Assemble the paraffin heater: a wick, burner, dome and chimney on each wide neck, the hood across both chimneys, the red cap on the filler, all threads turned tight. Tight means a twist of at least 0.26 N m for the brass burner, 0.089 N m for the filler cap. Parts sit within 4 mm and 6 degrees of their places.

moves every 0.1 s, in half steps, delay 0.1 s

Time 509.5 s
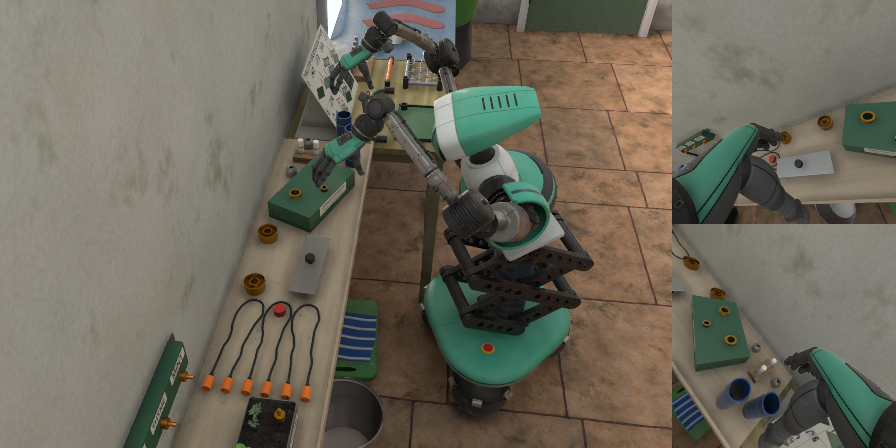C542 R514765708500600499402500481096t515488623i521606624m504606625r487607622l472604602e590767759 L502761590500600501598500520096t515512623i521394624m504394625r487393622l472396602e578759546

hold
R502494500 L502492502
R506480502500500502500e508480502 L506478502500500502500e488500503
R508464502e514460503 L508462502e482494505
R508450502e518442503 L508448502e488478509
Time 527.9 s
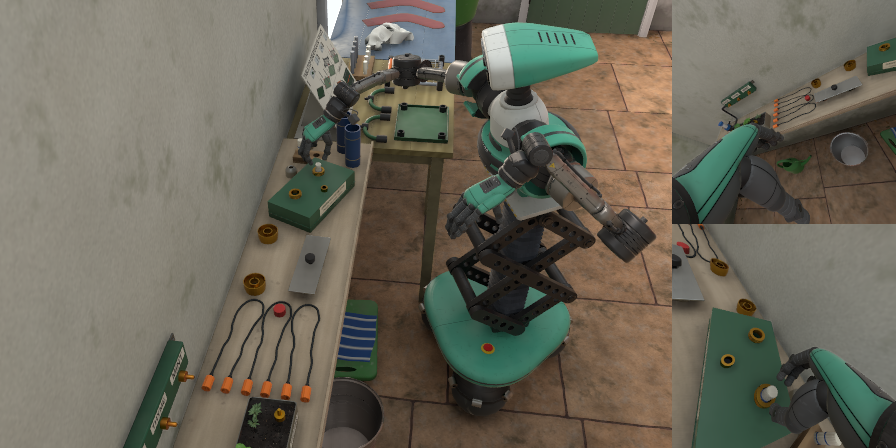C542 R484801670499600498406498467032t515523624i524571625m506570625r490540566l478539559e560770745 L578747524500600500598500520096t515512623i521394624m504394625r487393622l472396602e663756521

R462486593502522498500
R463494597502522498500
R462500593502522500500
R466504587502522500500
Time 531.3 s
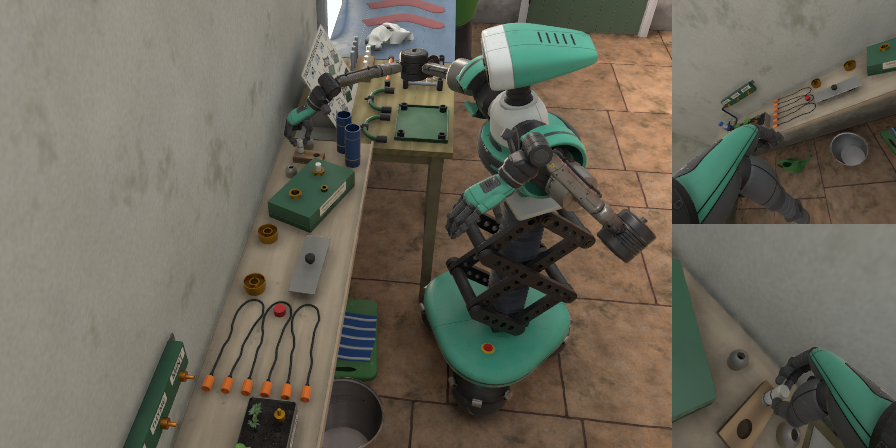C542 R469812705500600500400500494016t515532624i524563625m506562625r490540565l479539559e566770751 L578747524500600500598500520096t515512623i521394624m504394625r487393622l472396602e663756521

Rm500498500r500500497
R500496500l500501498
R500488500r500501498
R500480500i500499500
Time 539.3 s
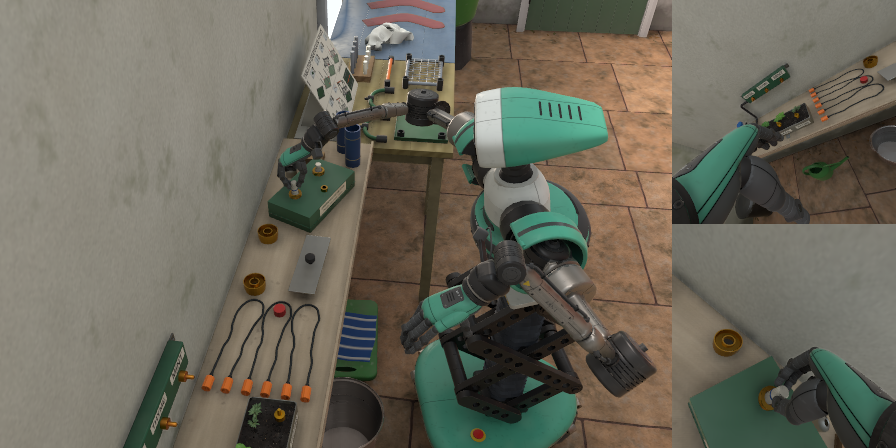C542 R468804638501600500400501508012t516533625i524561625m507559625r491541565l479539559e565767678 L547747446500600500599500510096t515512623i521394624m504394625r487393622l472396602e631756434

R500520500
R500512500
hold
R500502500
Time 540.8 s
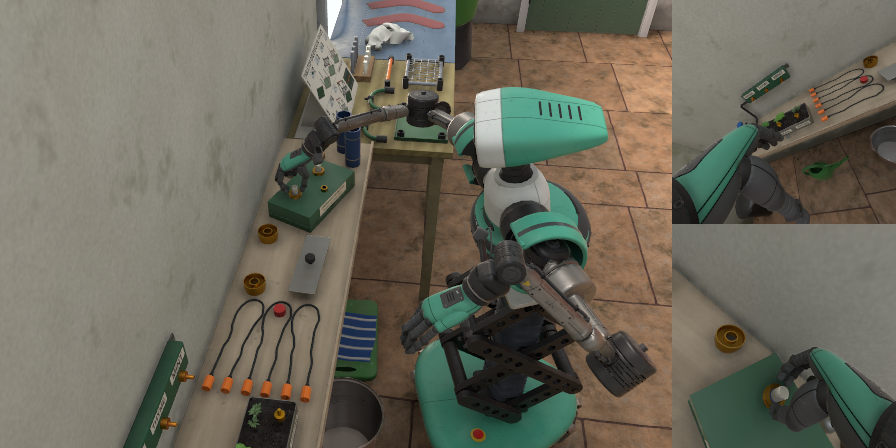C542 R468808638501600500400501507032t515524625i524571625m507570626r490540566l479539560e565768678 L547747446500600500599500510096t515512623i521394624m504394625r487393622l472396602e631756434

R500474498500502500500t500488500i500511500m500512500
R491470483500512500500t500484500i500516500m500516500
R479472469500526502500t500485500i500514500m500514500
R470484456500534502500
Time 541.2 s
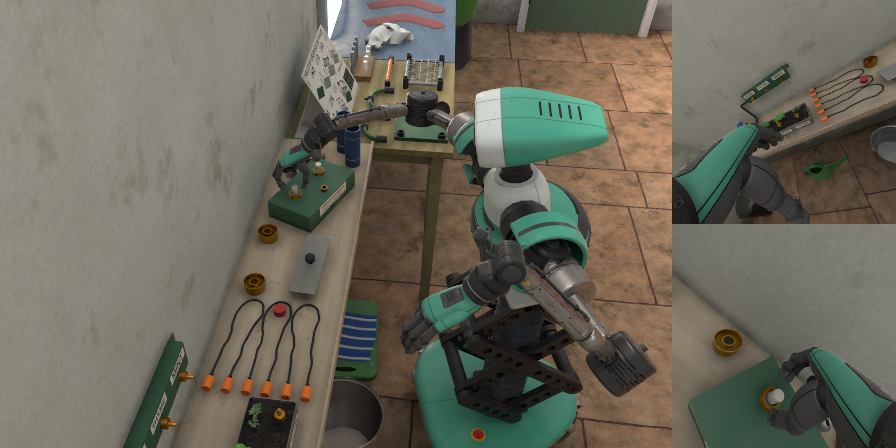C542 R466803636501600499401501513058t515511625i524584625m507584626r490540566l479539560e561768676 L547747446500600500599500510096t515512623i521394624m504394625r487393622l472396602e631756434

R465494449500536500500i500503500
R465504445502538500500
R465508445502538502500
R467512447500538502500
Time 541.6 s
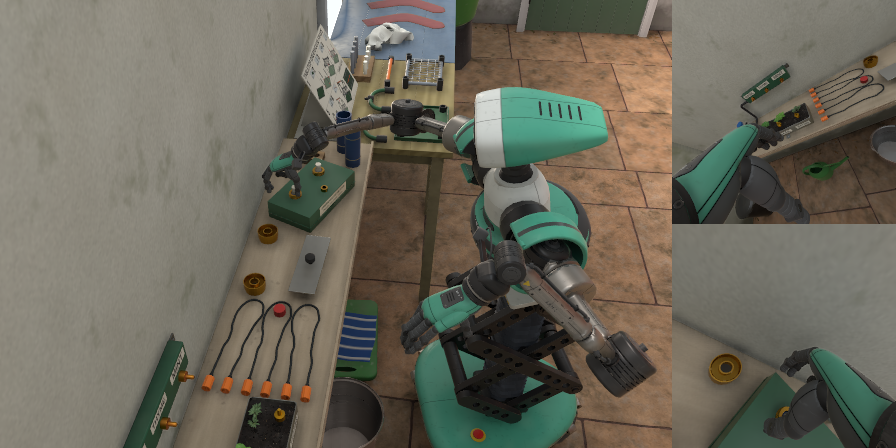C542 R460802626501600499407501536070t515504625i524589625m507590626r490540566l479539560e551770667 L547747446500600500599500510096t515512623i521394624m504394625r487393622l472396602e631756434

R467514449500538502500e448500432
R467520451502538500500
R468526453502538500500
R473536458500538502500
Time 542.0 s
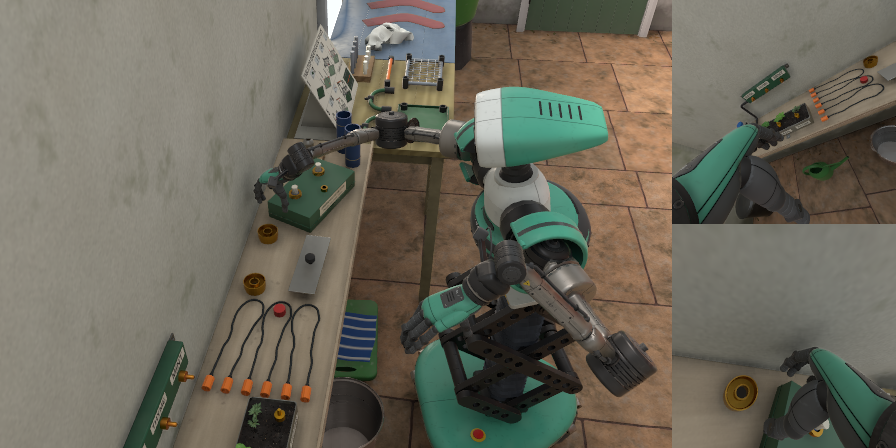C542 R452806615500600500421501561071t515504625i524589625m507590626r490540566l479539560e539770652 L547747446500600500599500510096t515512623i521394624m504394625r487393622l472396602e631756434

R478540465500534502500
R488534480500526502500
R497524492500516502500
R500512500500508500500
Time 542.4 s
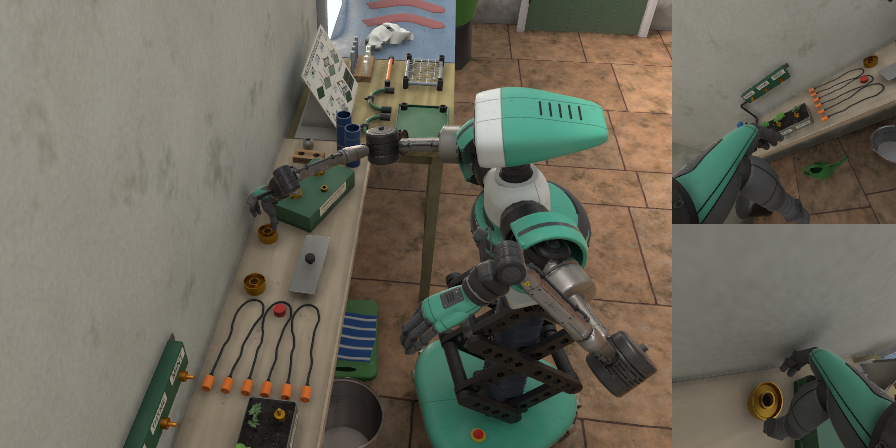C542 R448814608500600500439500579071t515504625i524589625m507590626r490540566l479539560e533773637 L547747446500600500599500510096t515512623i521394624m504394625r487393622l472396602e631756434

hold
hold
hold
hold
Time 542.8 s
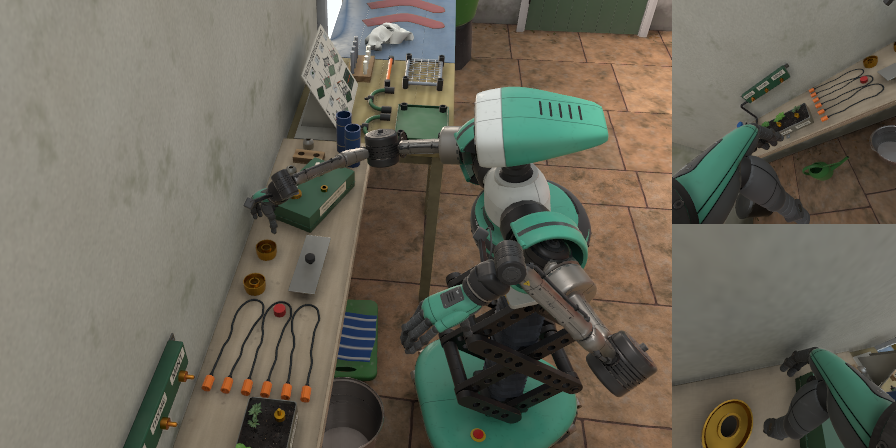C542 R448815608500600500442500581071t515504625i524589625m507590626r490540566l479539560e533773636 L547747446500600500599500510096t515512623i521394624m504394625r487393622l472396602e631756434

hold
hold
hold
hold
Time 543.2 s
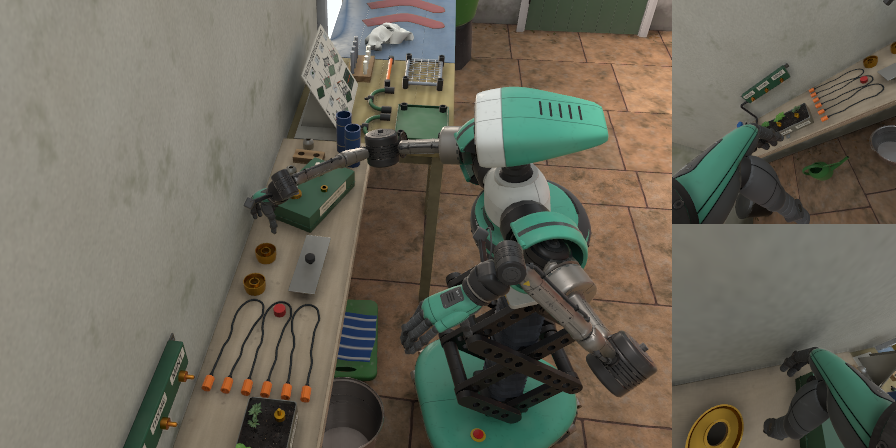C542 R448815608500600500441500581071t515504625i524589625m507590626r490540566l479539560e533773636 L547747446500600500599500510096t515512623i521394624m504394625r487393622l472396602e631756434

hold
R501500492500496500500
R503500479500492500500
R506498461500484500500
R507498446500476500500
R508496436500472500500
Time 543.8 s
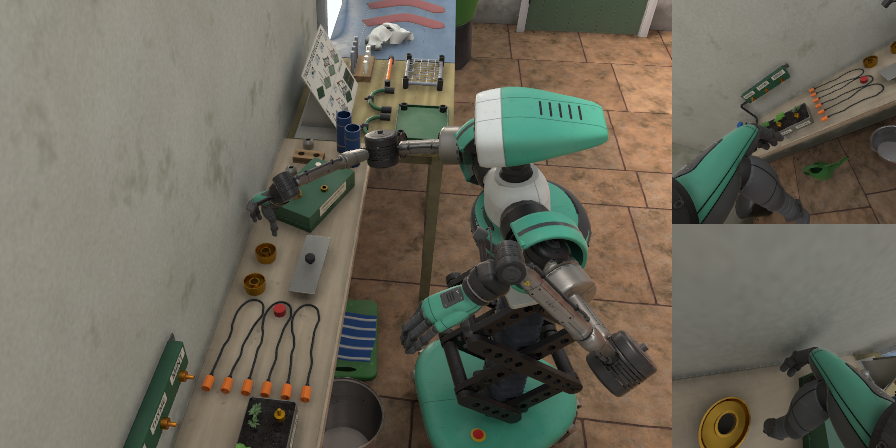C542 R448815602500600500434500576071t515504625i524589625m507590626r490540566l479539560e533774635 L547747446500600500599500510096t515512623i521394624m504394625r487393622l472396602e631756434

R505494434500472500500e496494487
R501492443500474500500
R495494456500478500500
R492502477500486500500
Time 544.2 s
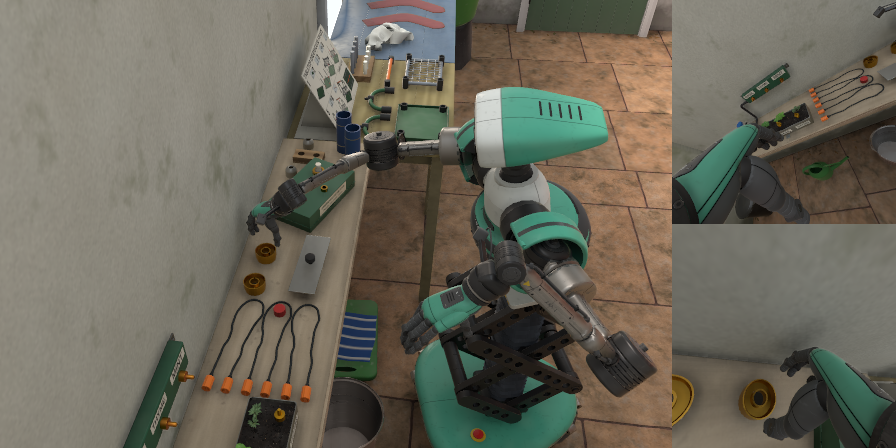C542 R449814590500600500422500563071t515504625i524589625m507590626r490540566l479539560e532773632 L547747446500600500599500510096t515512623i521394624m504394625r487393622l472396602e631756434

R493506493500492500500
hold
hold
R500500502
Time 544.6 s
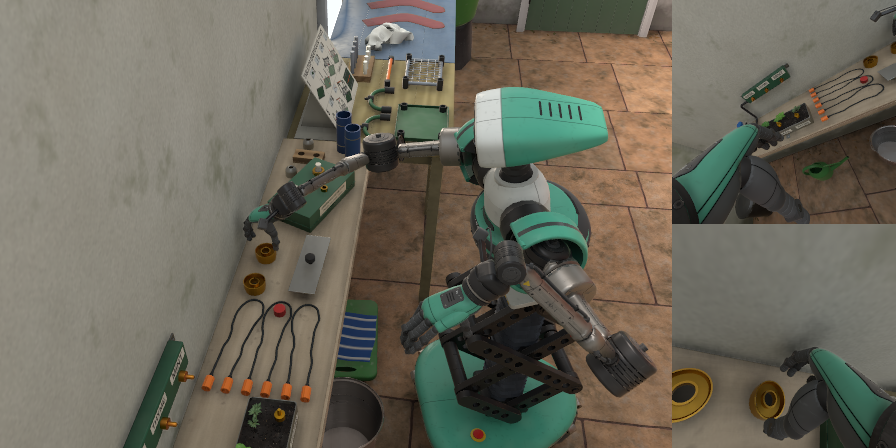C542 R447815587500600500418500557071t515504625i524589625m507590626r490540566l479539560e531773630 L547747446500600500599500510096t515512623i521394624m504394625r487393622l472396602e631756434

hold
R500500500
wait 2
R502510500
R502524502
R502536502
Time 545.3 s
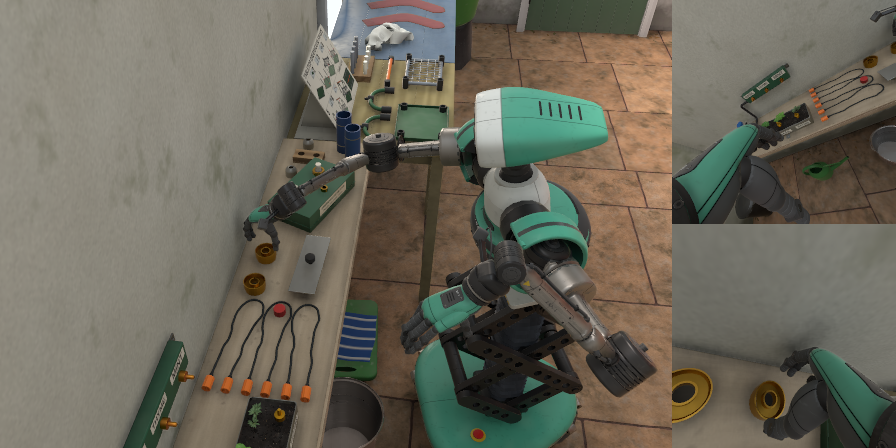C542 R447816587500600500418500557071t515504625i524589625m507590626r490540566l479539560e532774631 L547747446500600500599500510096t515512623i521394624m504394625r487393622l472396602e631756434

R500540500
R500532500
R500520500
hold
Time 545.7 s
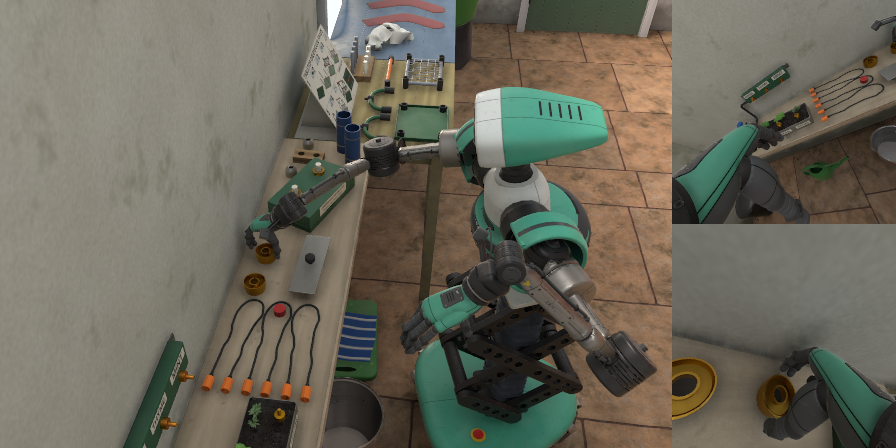C542 R448824587500600500418500557071t515504625i524589625m507590626r490540566l479539560e532777630 L547747446500600500599500510096t515512623i521394624m504394625r487393622l472396602e631756434

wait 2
R500500500
Rt500502500i500497500m499497500
R500500500500498500500t500504500i500495500m499495500
hold
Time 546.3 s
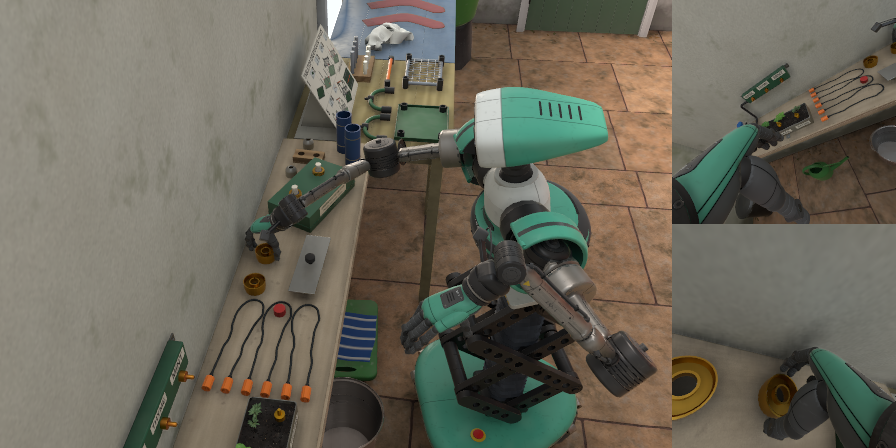C542 R448825587500600500418500557070t515504625i524589625m507589626r490540566l479539560e532778630 L547747446500600500599500510096t515512623i521394624m504394625r487393622l472396602e631756434

R500500502500498500500t500504500i500495500m500495500
Rt500504500i500495500m500495500
R502498500500498500500t500499500i500495500m500495500
R502498500500496500500i500495500m500494500
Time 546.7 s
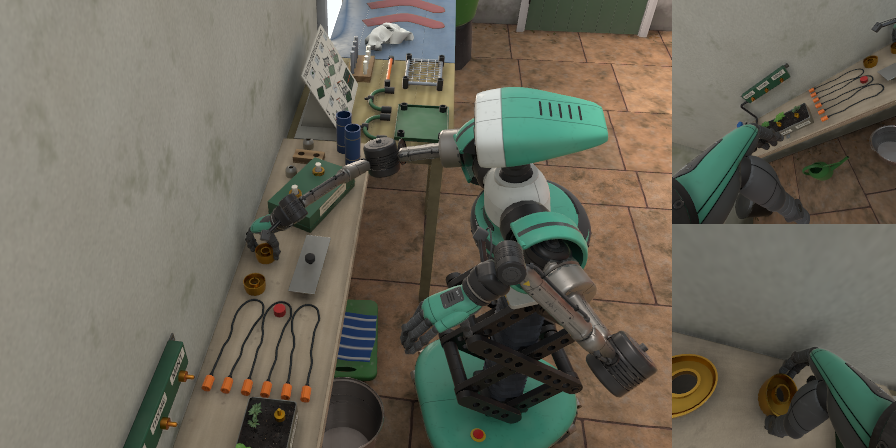C542 R448825587500600500417500555058t515508625i524581625m506582626r490540566l479539560e533778631 L547747446500600500599500510096t515512623i521394624m504394625r487393622l472396602e631756434

R500500500i500495500m500494500
Ri500495500m500494500
Ri500495500m500500499
Rt500504500i500499500m500498499
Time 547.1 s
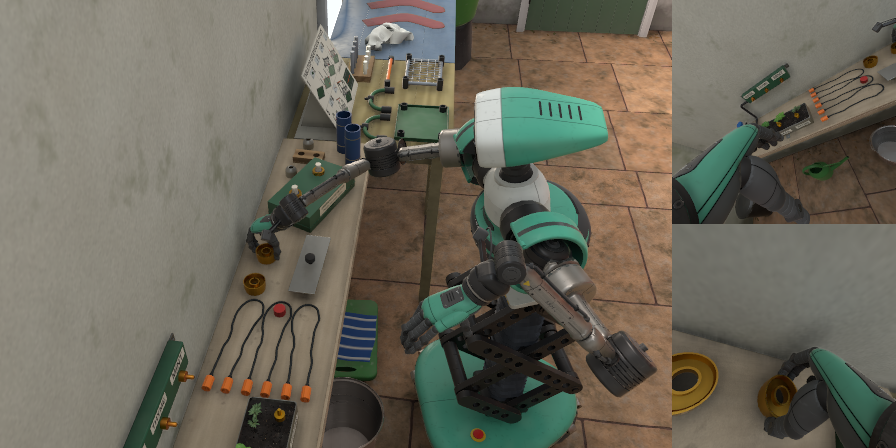C542 R448825587500600500416500554056t515505625i524576626m506576626r490540566l479539560e533778631 L547747446500600500599500510096t515512623i521394624m504394625r487393622l472396602e631756434

Rt501514499i499496499m500494498r500500498l500500498
Rt501522498i499492498m500490497r500500497
R500496500500498500500t501523498i499490498m500489497l501500497
R503488504500496500500t501524497i499488498m500487497r500500497
R506478511500492500500r500500497l501501497
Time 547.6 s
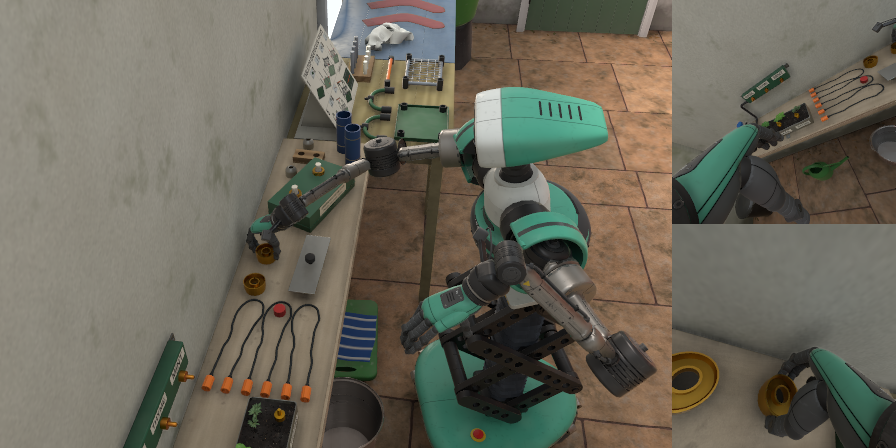C542 R448824587500600500415500553053t515508624i524576625m506576625r490540563l479539557e533778631 L547747446500600500599500510096t515512623i521394624m504394625r487393622l472396602e631756434

R514462524498482500500
R520450537498472500500r500500497l500500498e518480570
R524446547500466500500l500500498
R525448553500464500500r500501497l500500498
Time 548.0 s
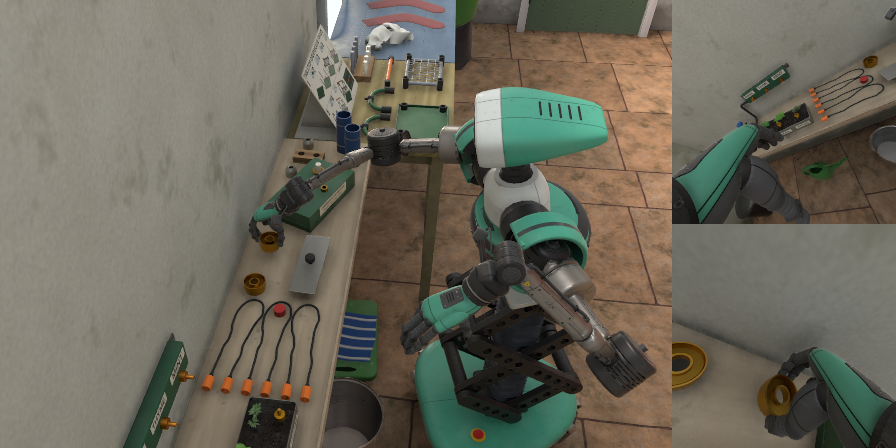C542 R451816593500600500408500540052t515508624i524575625m506576625r490540560l479540554e535775641 L547747446500600500599500510096t515512623i521394624m504394625r487393622l472396602e631756434

R526452557500466500500
R526454559500466500500r500501498l500501498
R524458561500464498500
R525462565500464498500
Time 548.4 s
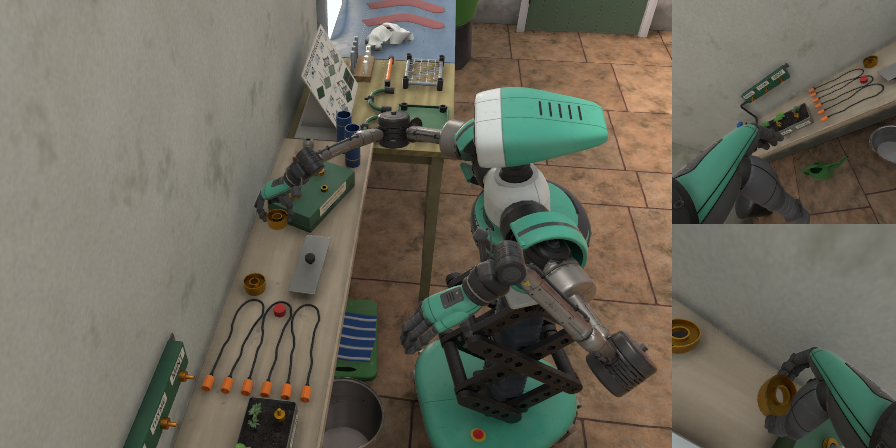C542 R456806605499600500401499514052t515508624i524575625m506576625r490541557l478540552e543772657 L547747446500600500599500510096t515512623i521394624m504394625r487393622l472396602e631756434

R525466567500464498500r500501499l500501499
R526470569500466500500
R524476571498466500500
R524480571500464498500r499502499
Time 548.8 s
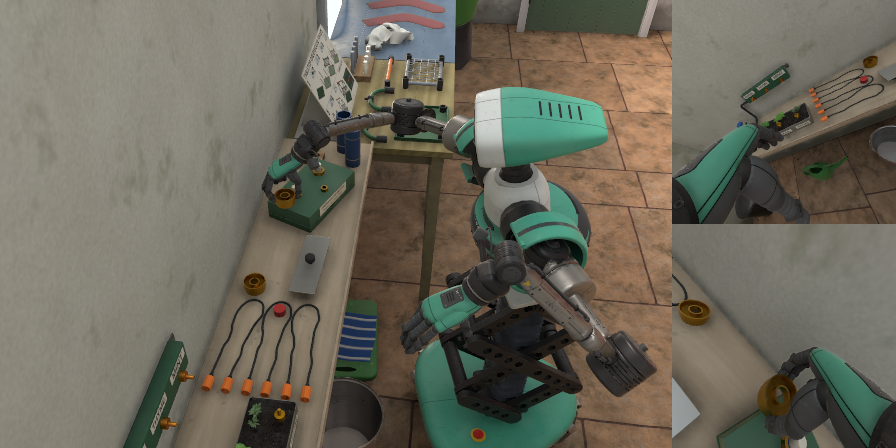C542 R462799620499600500401499488052t515508624i524575625m506576625r490542556l478542551e553769669 L547747446500600500599500510096t515512623i521394624m504394625r487393622l472396602e631756434

R522488571500464498500
R522496569500466500500
R517512556500472500500
R512524536500480498500e520494513
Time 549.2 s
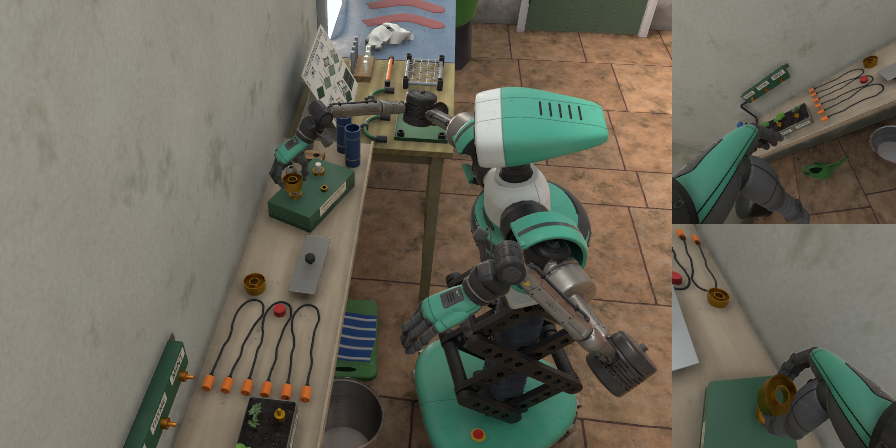C542 R467798636499600499408499461052t515508624i524575625m506576625r490543556l478542551e565767678 L547747446500600500599500510096t515512623i521394624m504394625r487393622l472396602e631756434

R507528515500488498500
R501520504
R500512500
hold
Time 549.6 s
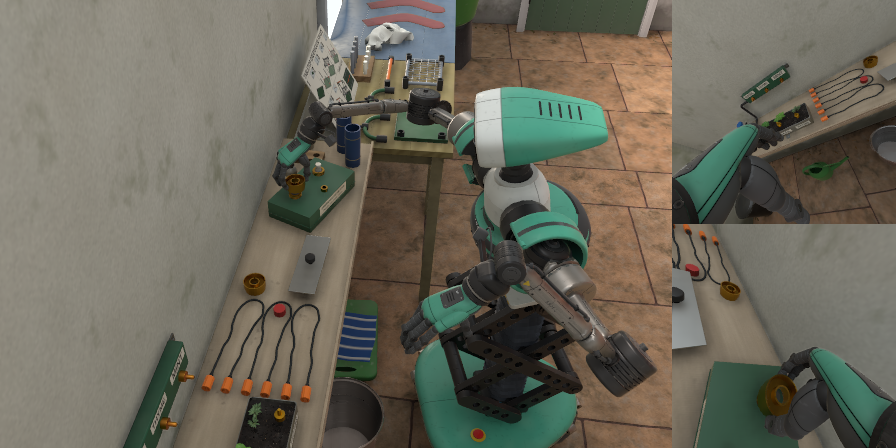C542 R468802638500600499410500456052t515508624i524575625m506576625r490543556l478542551e566766679 L547747446500600500599500510096t515512623i521394624m504394625r487393622l472396602e631756434

hold
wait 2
R500500498502500502500
R497504496503498504500
R497504496503480504500
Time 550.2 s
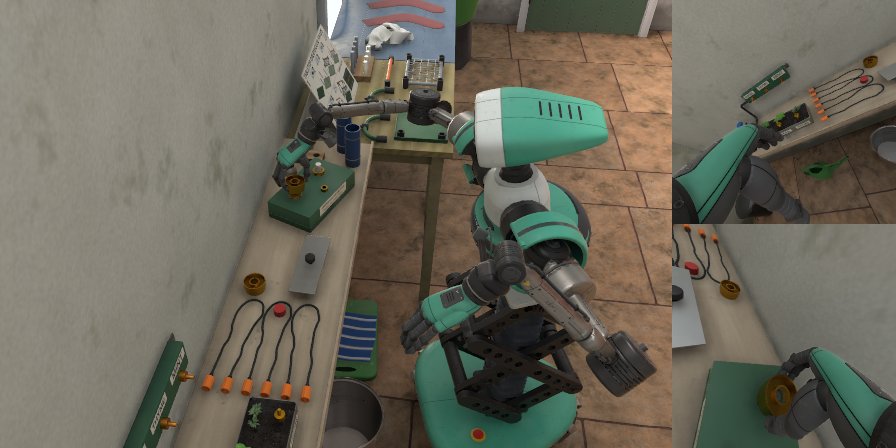C542 R468803638499600500410500456052t515508624i524575625m506576625r490543556l478542551e566766679 L547747446500600500599500510096t515512623i521394624m504394625r487393622l472396602e631756434

R500502498500460502500
R500502500500452500500
R502502498500450500500
R502500498500450500500
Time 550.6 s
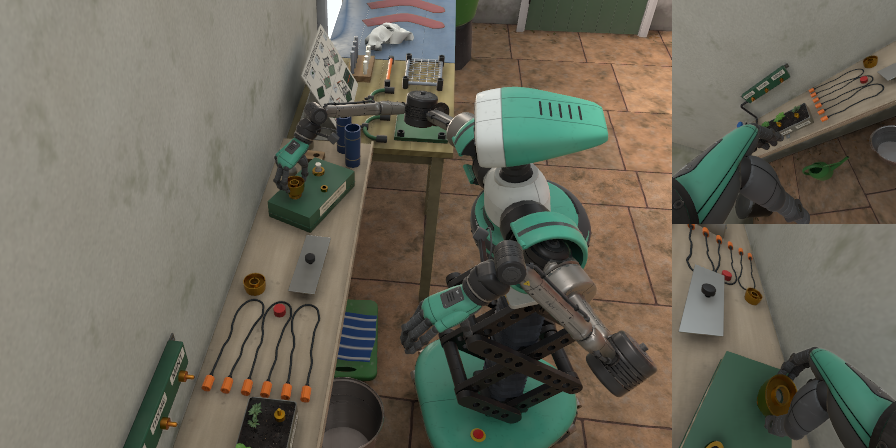C542 R467804637498600500429499429052t515508624i524575625m506576625r490543556l478542551e563768677 L547747446500600500599500510096t515512623i521394624m504394625r487393622l472396602e631756434

R502502500500450500500
R502502500500448500500
R502502500500446500500
R500502500500446500500
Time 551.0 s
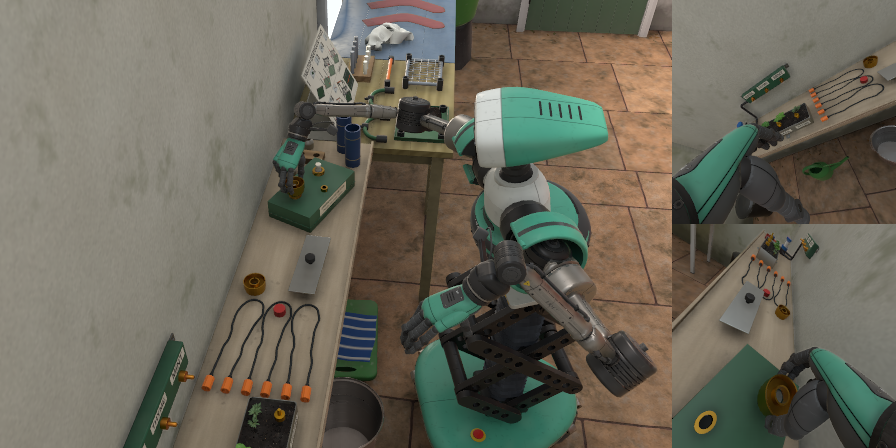C542 R468804637498600500457499410052t515508624i524575625m506576625r490543556l478542551e558770673 L547747446500600500599500510096t515512623i521394624m504394625r487393622l472396602e631756434

R500500500500444500500
R502500500502444500500
R502500500502444500500
R502502500502444500500
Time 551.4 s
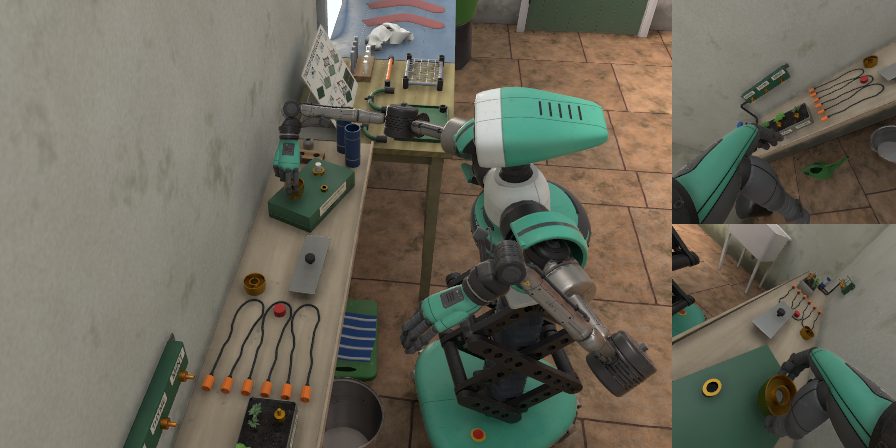C542 R468805637498600499497499400052t515508624i524575625m506576625r490543556l478542551e548770664 L547747446500600500599500510096t515512623i521394624m504394625r487393622l472396602e631756434

R502502500500448500500
R502500500500468500500
hold
hold
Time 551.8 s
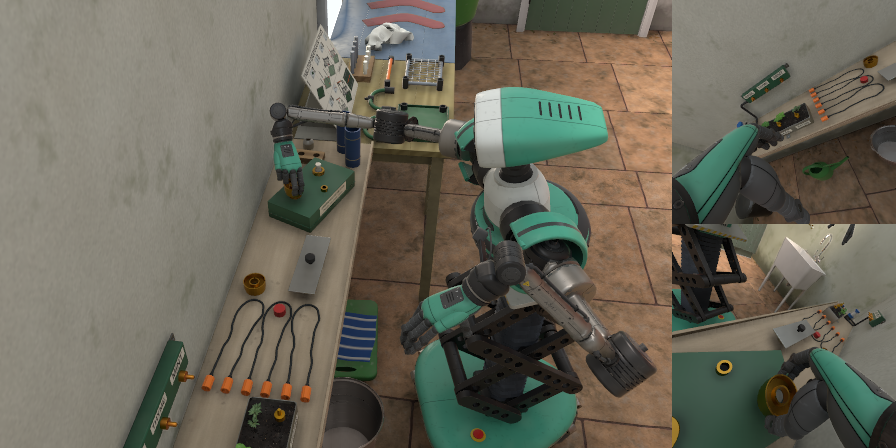C542 R468805637498600498527498404052t515508624i524575625m506576625r490543556l478542551e540767654 L547747446500600500599500510096t515512623i521394624m504394625r487393622l472396602e631756434

R500500502502500500500
hold
hold
hold
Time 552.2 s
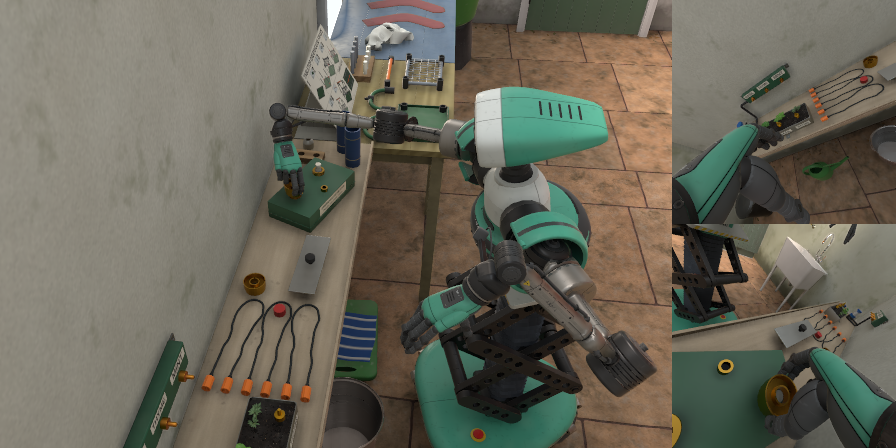C542 R468805637498600499527499404052t515508624i524575625m506576625r490543556l478542551e540767653 L547747446500600500599500510096t515512623i521394624m504394625r487393622l472396602e631756434

R500502500
R500506500
R500508500
R500508500
R502508500
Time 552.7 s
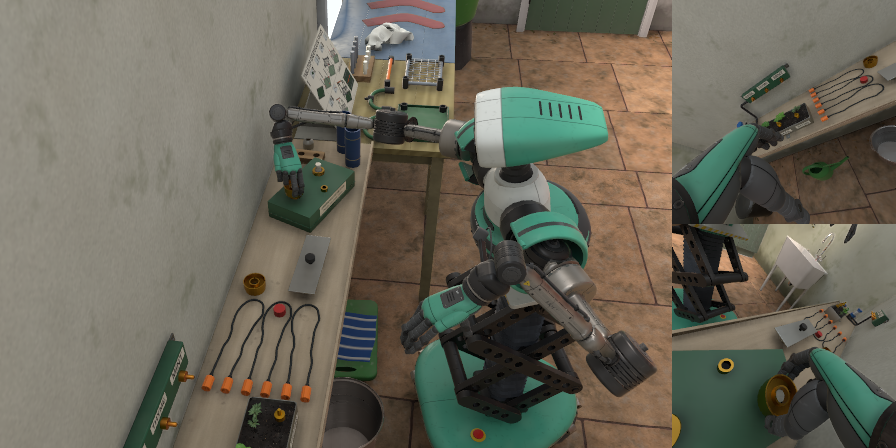C542 R468807637498600499527499404052t515508624i524575625m506576625r490543556l478542551e540767653 L547747446500600500599500510096t515512623i521394624m504394625r487393622l472396602e631756434

R502508500
R500508500e500496502
R500498500e500500500
hold
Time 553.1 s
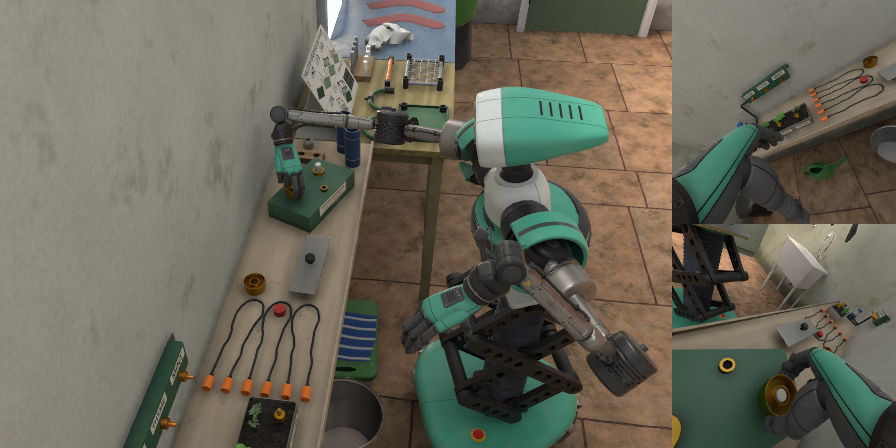C542 R468808637498600499527499404052t516508624i524575625m506575625r490543556l478542551e540767654 L547747446500600500599500510096t515512623i521394624m504394625r487393622l472396602e631756434

hold
hold
hold
hold
R496502501500544500500
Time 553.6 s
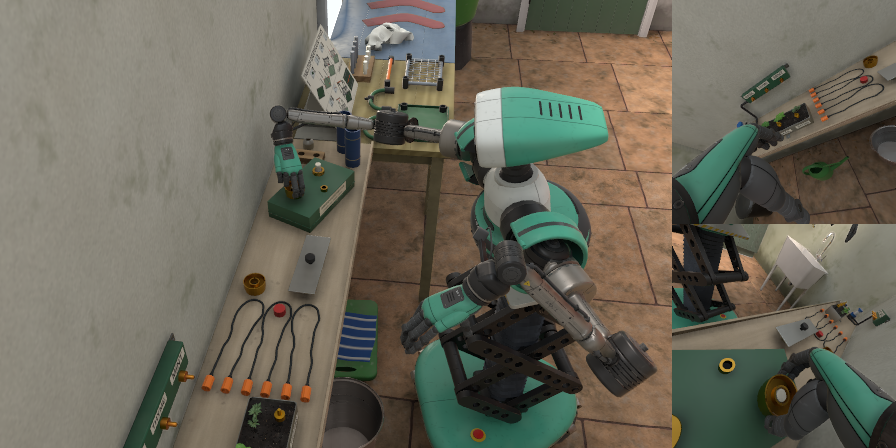C542 R468808637498600499527499404052t516508624i524575625m506575625r490543556l478542551e540768654 L547747446500600500599500510096t515512623i521394624m504394625r487393622l472396602e631756434

R496502501500586500500
R498502502500606502500
R498502502498610502500e589504584
R498502502498608502500
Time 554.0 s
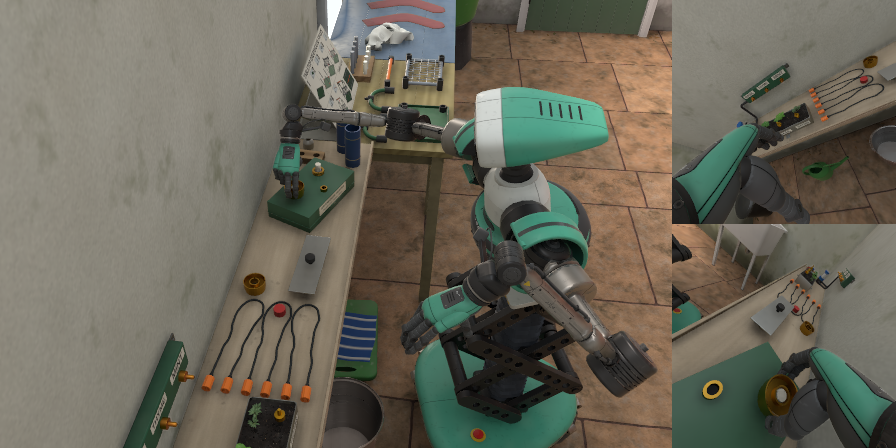C542 R468808637498600501467500406052t515508624i525575625m506576625r490543556l478542551e556772671 L547747446500600500599500510096t515512623i521394624m504394625r487393622l472396602e631756434

R498502502498606500500
R498502502498604500500
R501502504500602502500
R501502504500602502500
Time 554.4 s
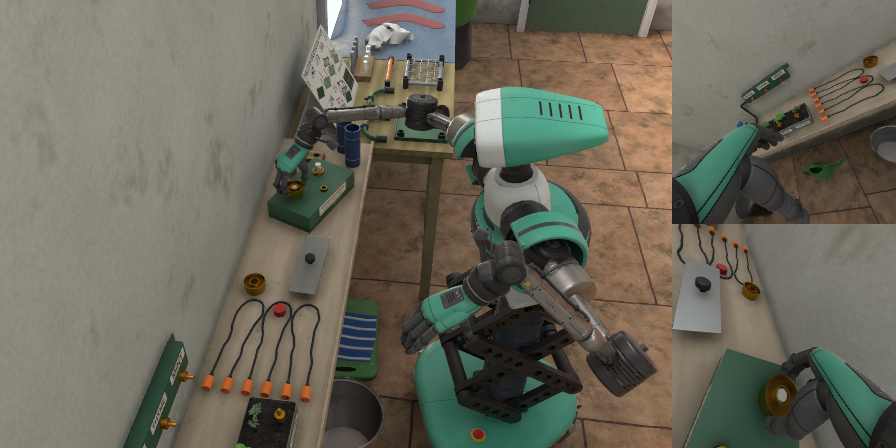C542 R467808637499600501415499447052t514508624i525575625m506576625r490543556l478542551e566770678 L547747446500600500599500510096t515512623i521394624m504394625r487393622l472396602e631756434

R501502504500604500500i498488498m500486496
R503502504500606500500e466508479
R503502504502610500500
R503502504502612500500
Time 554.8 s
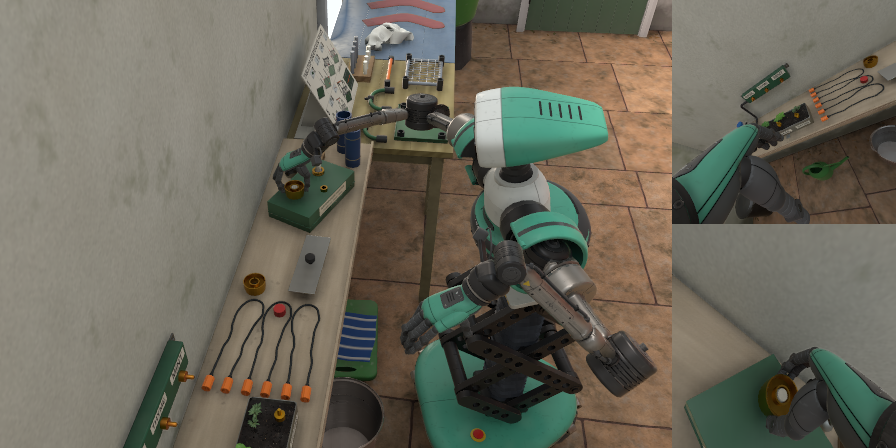C542 R467808638500600501402499520052t514509624i525576625m506576625r490543556l478542551e564770677 L547747446500600500599500510096t515512623i521394624m504394625r487393622l472396602e631756434

R503502504502612500500
R504502501502600500500e435512436
R504500501502582500500
R504502499502568500500t503523498
